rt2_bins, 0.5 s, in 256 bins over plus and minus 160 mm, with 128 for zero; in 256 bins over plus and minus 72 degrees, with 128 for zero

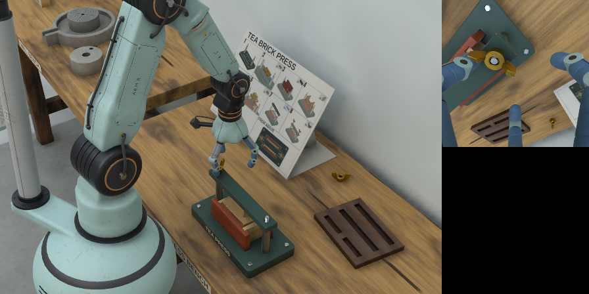R 332 -103 961, 0 0 -100, 99 -10 0, 94, tips 0 -55 147, 47 28 147, -48 27 146. Base. Camera -746 -792 2060, 64 43 -63, 55 -84 -1

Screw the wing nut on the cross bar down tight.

0 128 122 129 128 128 129 84 128 128 128 128 128 128 128 128 128 128 128 128
